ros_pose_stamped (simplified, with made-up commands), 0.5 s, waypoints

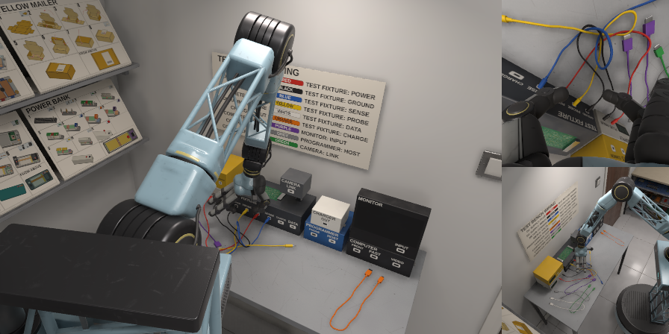R 726 -56 96, 6 14 -99, -28 95 12, 58, tips 0 -41 165, 30 122 159, 0 41 169, -30 124 157. Base. Camera -403 -237 975, 85 12 -52, 15 -99 2
pose: {position: {x: 0.7258, y: -0.0563, z: 0.0960}, orientation: {x: -0.139, y: 0.987, z: 0.066, w: 0.038}}
gripper: {position: 0.0582}
thumb: {thumb_x: 0.0000, thumb_y: -0.0410, thumb_z: 0.1654}
index: {index_x: 0.0303, index_y: 0.1222, index_z: 0.1592}
middle: {middle_x: 0.0000, middle_y: 0.0405, middle_z: 0.1686}
ring: {ring_x: -0.0303, ring_y: 0.1243, ring_z: 0.1572}
base: {forward: 0.0000, left: 0.0000, turn_left: 0.000}

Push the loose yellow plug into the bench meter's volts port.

pose: {position: {x: 0.6498, y: -0.1714, z: 0.0928}, orientation: {x: -0.363, y: 0.928, z: 0.077, w: -0.023}}
gripper: {position: 0.0697}
thumb: {thumb_x: 0.0000, thumb_y: -0.0476, thumb_z: 0.1746}
index: {index_x: 0.0303, index_y: 0.1260, index_z: 0.1555}
middle: {middle_x: 0.0000, middle_y: 0.0453, middle_z: 0.1770}
base: {forward: 0.0004, left: 0.0000, turn_left: 0.000}
